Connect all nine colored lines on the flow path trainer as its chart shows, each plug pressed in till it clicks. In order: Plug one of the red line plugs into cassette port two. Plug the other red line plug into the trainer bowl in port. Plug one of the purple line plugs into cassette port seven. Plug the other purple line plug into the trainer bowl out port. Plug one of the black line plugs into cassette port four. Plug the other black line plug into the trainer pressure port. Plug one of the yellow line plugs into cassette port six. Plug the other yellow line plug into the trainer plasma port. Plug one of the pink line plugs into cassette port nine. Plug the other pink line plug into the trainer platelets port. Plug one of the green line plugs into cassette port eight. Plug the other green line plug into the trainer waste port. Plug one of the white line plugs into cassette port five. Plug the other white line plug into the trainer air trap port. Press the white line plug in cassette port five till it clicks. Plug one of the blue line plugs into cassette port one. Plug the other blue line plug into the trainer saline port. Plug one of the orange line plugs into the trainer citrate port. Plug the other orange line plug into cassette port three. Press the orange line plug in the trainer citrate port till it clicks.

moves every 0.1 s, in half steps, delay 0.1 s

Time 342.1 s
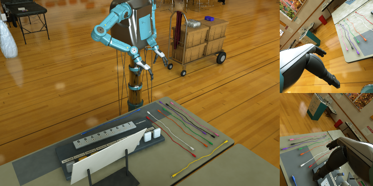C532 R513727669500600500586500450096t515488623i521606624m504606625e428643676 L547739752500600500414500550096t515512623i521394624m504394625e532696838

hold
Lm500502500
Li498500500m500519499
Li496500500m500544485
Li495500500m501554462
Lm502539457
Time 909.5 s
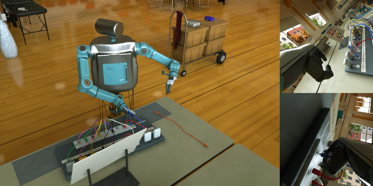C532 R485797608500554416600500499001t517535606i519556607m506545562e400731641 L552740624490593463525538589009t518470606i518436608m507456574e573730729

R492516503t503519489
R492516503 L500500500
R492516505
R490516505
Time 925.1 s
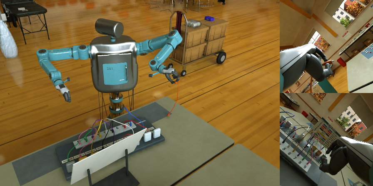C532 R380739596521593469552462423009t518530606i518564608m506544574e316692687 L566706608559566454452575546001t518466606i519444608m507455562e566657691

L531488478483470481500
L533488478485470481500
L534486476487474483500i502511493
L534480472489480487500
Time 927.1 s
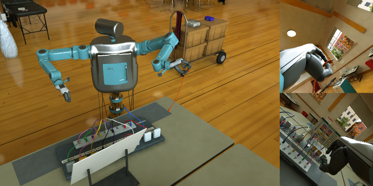C532 R380739596521593469552462423009t518530606i518564608m506544574e316692687 L581677597584544468459590516001t519466606i519444608m507455562e558656680

hold
hold
hold
L500500502
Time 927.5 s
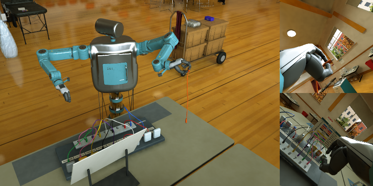C532 R380739596521593469552462423009t518530606i518564608m506544574e316692687 L581677597584544468459590516001t519466606i519444608m507455562e558656680

L500500502502502502500
L502500504502506502500
L502500504500510502500
L504500506500512500500
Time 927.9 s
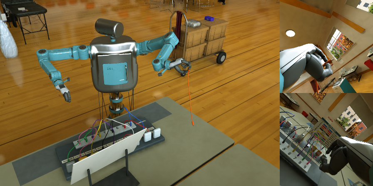C532 R380739596521593469552462423009t518530606i518564608m506544574e316692687 L581677597583545467459589517001t519466606i519444608m507455562e559656682

L505500508502514500500
L507500510502518502500
L507500512502522504500
L509500511504524504500
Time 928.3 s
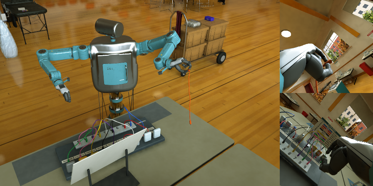C532 R380739596521593469552462423009t518530606i518564608m506544574e316692687 L582677598579546459460589522001t519466606i519444608m507455562e563656688

L511500513504528504500
L511498513504532504500
L513500517504534504500t500493497i501508495
L513500517502536504500t500491496i501509494
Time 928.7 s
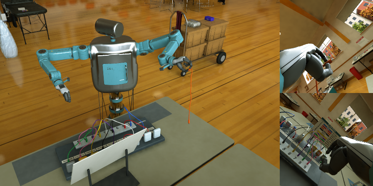C532 R380739596521593469552462423009t518530606i518564608m506544574e316692687 L583677600568549445463587533001t519466606i519444608m507455562e571658700

L513500517504538504500
L513500517504540504500
L513500517504538504500t500489495i502511494
L515500515504536504500t501488494i503512493
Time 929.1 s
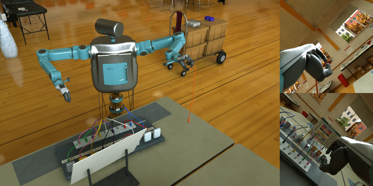C532 R380739596521593469552462423009t518530606i518564608m506544574e316692687 L585677603550552431471585544001t519465606i518444608m507455562e579668717

L513500513504534504500t501487493i503512492
L511500511502530504500
L509500509502526504500
L509502509502522502500
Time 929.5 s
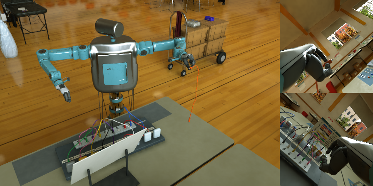C532 R380739596521593469552462423009t518530606i518564608m506544574e316692687 L587678606531556423481583552001t518465606i518444608m507455562e583681727

L507500508502520502500
L506500506502516502500t501489495i503511493
L504498504502514502500t500494498i501507496
L504500504500510502500
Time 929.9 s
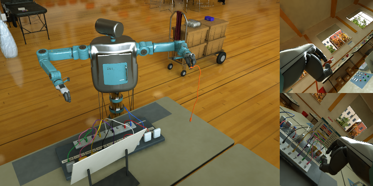C532 R380739596521593469552462423009t518530606i518564608m506544574e316692687 L588678608518557420488582556001t518465606i518444608m507455562e583687730

L504498504500506500500
L502500502500504500500
hold
hold
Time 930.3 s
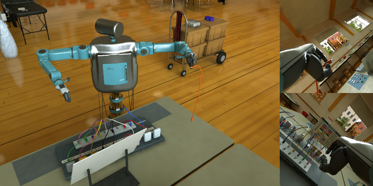C532 R380739596521593469552462423009t518530606i518564608m506544574e316692687 L589678608513558419490582557001t518466607i518444608m507455562e583689731

hold
hold
hold
hold
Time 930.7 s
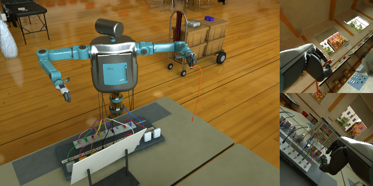C532 R380739596521593469552462423009t518530606i518564608m506544574e316692687 L589678608513557419490582557001t518466607i518444608m507455562e583689731

hold
hold
hold
hold
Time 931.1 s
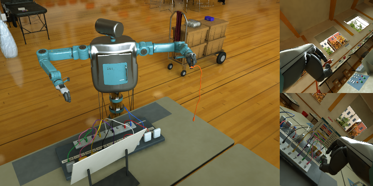C532 R380739596521593469552462423009t518530606i518564608m506544574e316692687 L589678608513557419490582557001t518466607i518444608m507455562e583689731

hold
hold
hold
hold
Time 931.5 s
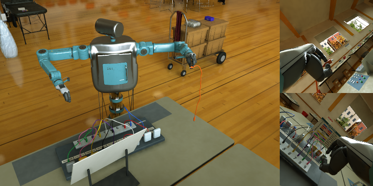C532 R380739596521593469552462423009t518530606i518564608m506544574e316692687 L589678608513557419490582557001t518466607i518444608m507455562e583689731

hold
hold
hold
hold
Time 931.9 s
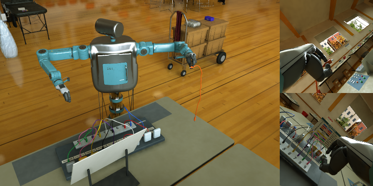C532 R380739596521593469552462423009t518530606i518564608m506544574e316692687 L589678608513557419490582557002t518466607i518444608m507455562e583689731

hold
hold
hold
hold
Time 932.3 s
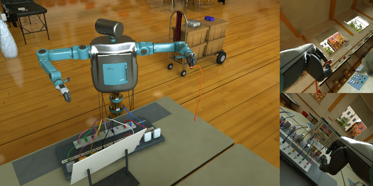C532 R380739596521593469552462423009t518530606i518564608m506544574e316692687 L589678608513557419490582557002t518466607i518444608m507455562e583689731

hold
hold
hold
hold
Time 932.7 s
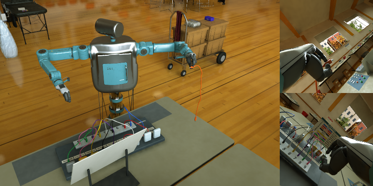C532 R380739596521593469552462423009t518530606i518564608m506544574e316692687 L589678608513557419490582557002t518466607i518444608m507455562e583689731

hold
hold
L496498500
L492496503
L486494505502504498500
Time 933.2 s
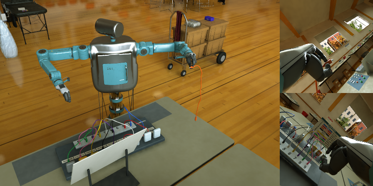C532 R380739596521593469552462423009t518530606i518564608m506544574e316692687 L588677608513558419490582557002t518466607i518444608m507455562e583689731

L478492507502506498500
L471488510502506500500
L465486512502508500500
L457484515502510500500
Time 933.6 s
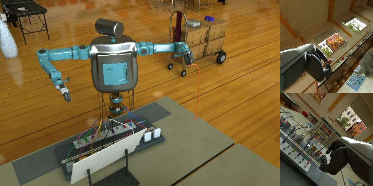C532 R380739596521593469552462423009t518530606i518564608m506544574e316692687 L583675610510558420493581558002t518466607i518444608m507455562e583691731

L449480518502512500500
L441478520502514500500
L433474521502516500500t500492496
L425472523502518500500i502508495
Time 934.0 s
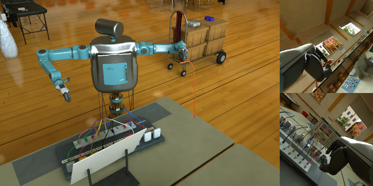C532 R380739596521593469552462423009t518530606i518564608m506544574e316692687 L573672613504559420498581559002t518466607i518444608m507455562e583693731

L420470528504518500500t500491495
L412466530504520500500t500489494i502510494
Rt500497500i500503500 L408464530504522500500t501488494i502511493
R506500504498496502500t499492501i499508500 L406464530504522500500t501487493i502512492
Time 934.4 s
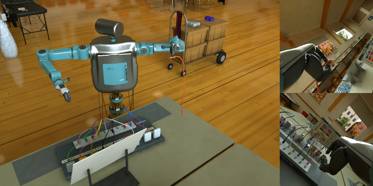C532 R380739596521593469552462423009t518530606i518564608m506544574e316692687 L556666619494561421506579561001t518465606i519444608m507455562e583690731

R517500507498492504500t498489502i498513500 L404464531504522500500t502486492i503514491
R535500512497484508500t498490502 L404462531504524500500
R549498519493478513500t499494500 L404464531504524500500
R564498522491472517500 L410466530504522500500
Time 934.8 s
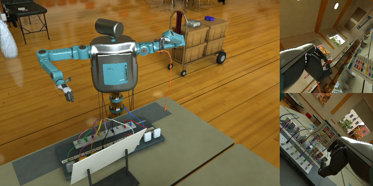C532 R385739598519593468560463429028t516518608i516577608m506544574e316693686 L533657626480564426517577561000t518465606i519444608m507455562e582679732

R570498523489468519500 L416468528502520500500e486446497
R574498525489466519500 L424470525502518500500e486452495
R576496525489466517500 L429474523504516500500
R578498523487466515500e519504453 L437476520502516500500
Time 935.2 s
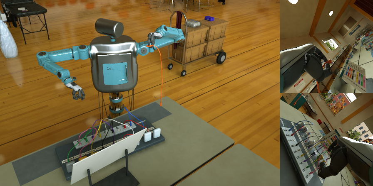C532 R399738603515593465579468448030t516516607i516578608m506544574e318694679 L515650632471566430526576560000t518465606i519444608m507455562e579667732

R578498521485464515500 L445478518502514500500
R578498523485464513500 L455482513502512500500
R578498523485466511500 L461486511502510500500
R578498523483466511500 L467488510500508500500t501488494i503512492
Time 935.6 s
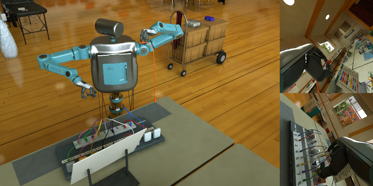C532 R413738607515590460591472470030t516516607i516578608m506544574e323695669 L505647635465567434531574559000t518465606i519444608m507455562e575658731

R580498523481466511500 L475490510500506500500t500492497i502509495
R580498523481466509500 L484494505t500494498i502507496
R580498525480466507500e544502447 L492496503500502502500t500494497
R580498529480466505500
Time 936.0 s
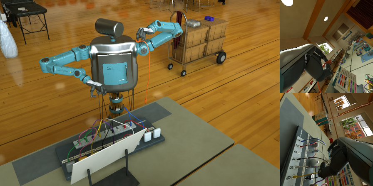C532 R432737612519585451598478501030t516516607i516578608m506544574e330697658 L499645637462567436534574558001t518465607i519444608m507455562e573654731

R578498533480466503500
R579500539478466502500 L500500500
R581500541478466502500
R583500540476468500500
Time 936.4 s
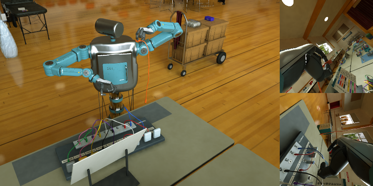C532 R447737618529578445595482524030t516516607i516578608m506544574e340699648 L499644637462567436533574558001t518466606i520444608m507455562e573654731

R583500538476468498500
R583498538476468498500
R583498538474470496500
R585500540474470494500
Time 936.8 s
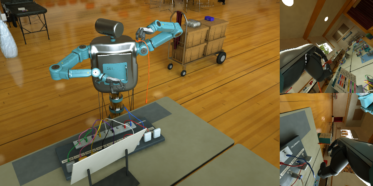C532 R468736627545566440585489551030t516516607i516578608m506544574e353702639 L498644637462567436533574558001t518466606i520444608m507455562e573654731

R585500540473470492500
R581500541473472490500
R577500539475476490500
R564500534479480491500
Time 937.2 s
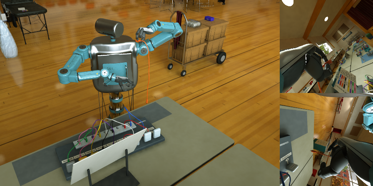C532 R486736636561551439572496569030t516516607i516578608m506544574e368707634 L499644637462567436533574558001t518466606i520444608m507455562e573654731

R548500525485484493500
R525500512492492495500
hold
R500500500
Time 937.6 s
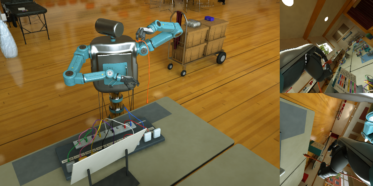C532 R495735640568543441565500576030t516516607i516578608m506544574e377710633 L499644637462567436533574558001t518466606i520444608m507455562e573654731

hold
hold
hold
hold
hold
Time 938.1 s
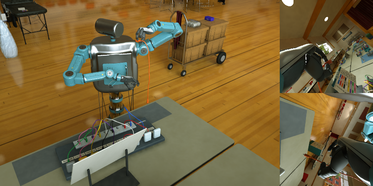C532 R495735640568543441566500576030t516516607i516578608m506544574e377711633 L499644637462567436533574558001t518466606i520444608m507455562e573654731

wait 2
L502502500
L506504498
L514508495
L521512491498498500500t501494497
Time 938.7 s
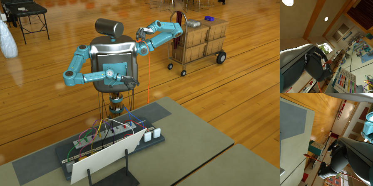C532 R495735640568543441566500576030t516516607i516578608m506544574e377711633 L499645637462567436533574558001t518466606i520444608m507455562e574655731

L529516488
L537518485498496500500
L545522483
L551528480498496500500
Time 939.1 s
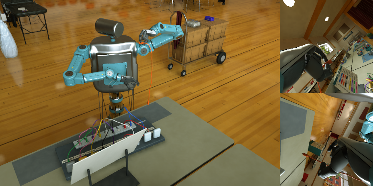C532 R495735640568543441566500576030t516516607i516578608m506544574e377711633 L504647635462566435533575557001t518466606i520444608m507455562e576660730

L559532478496494502500
L566536473496494502500
L574540471496494502500
L582544468496492500500
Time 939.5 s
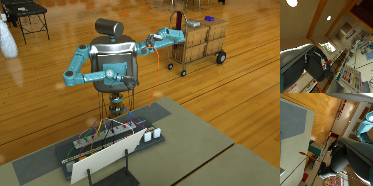C532 R495735640568543441566500576030t516516607i516578608m506544574e377711633 L517654630464564432529577557001t518466606i520444608m507455562e580671730

L586544466496492500500
L588546466496492502500
L584544468496492502500
L576542471496494500500
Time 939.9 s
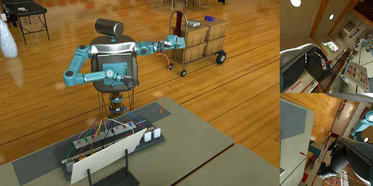C532 R495735640568543441566500576030t516516607i516578608m506544574e377711633 L535664623467561428525579556001t518466606i520444608m507455562e583684731

L568536473496494500500
L560532476498494500500t501493497
L553528478498494500500
L547524481498496500500
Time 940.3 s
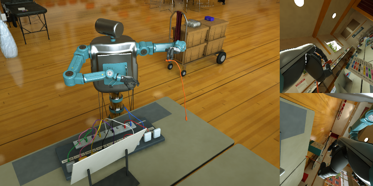C532 R495735640568543441566500576030t516516607i516578608m506544574e377711633 L549671618469559426522581555001t518466606i520444608m507455562e583689731

L539520483498496500500
L531516486498496500500
L523512490
L516508493
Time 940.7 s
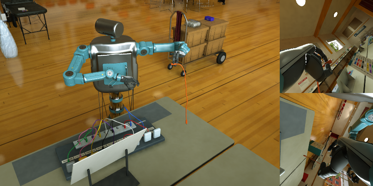C532 R495735640568543441566500576030t516516607i516578608m506544574e377711633 L559676614471558424520581554001t518466606i520444608m507455562e583689731

L508504497
hold
L500500500
hold
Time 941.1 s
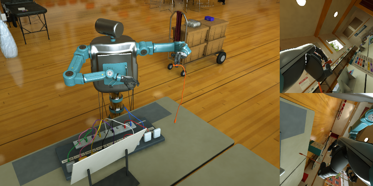C532 R495735640568543441566500576030t516516607i516578608m506544574e377711633 L561677613471558424520582554001t518466606i520444608m507455562e583689731

hold
hold
hold
hold
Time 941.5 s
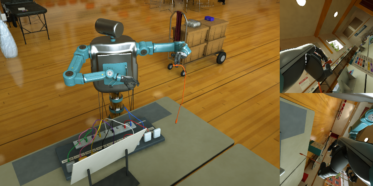C532 R495735640568543441566500576030t516516607i516578608m506544574e377711633 L561677613471558424520582554001t518466606i520444608m507455562e583689731

hold
hold
hold
hold
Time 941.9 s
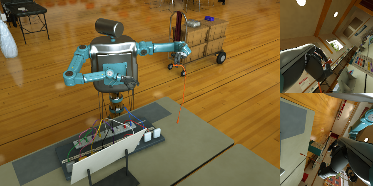C532 R495735640568543441566500576030t516516607i516578608m506544574e377711633 L561677613471558424520582554001t518466606i520444608m507455562e583689731

hold
hold
hold
hold
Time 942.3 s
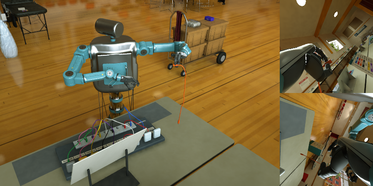C532 R495735640568543441566500576030t516516607i516578608m506544574e377711633 L561677613471558424520582554001t518466606i520444608m507455562e583689731

hold
Lt502493497
hold
hold
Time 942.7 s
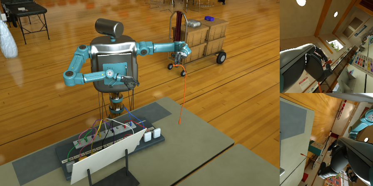C532 R495735640568543441566500576030t516516607i516578608m506544574e377711633 L561677613471558424520582554001t518466606i520444608m507455562e583689731

hold
hold
hold
hold
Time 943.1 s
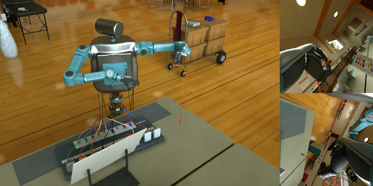C532 R495735640568543441566500576030t516516607i516578608m506544574e377711633 L561677613471558424520582554001t519466606i520444608m507455562e583689731

hold
hold
hold
hold
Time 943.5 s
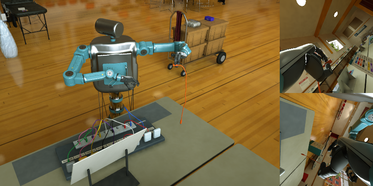C532 R495735640568543441566500576030t516516607i516578608m506544574e377711633 L561677613471558424520582554001t519466606i520444608m507455562e583689731

hold
L498498500500502502500
L494496502
L486494505500504502500
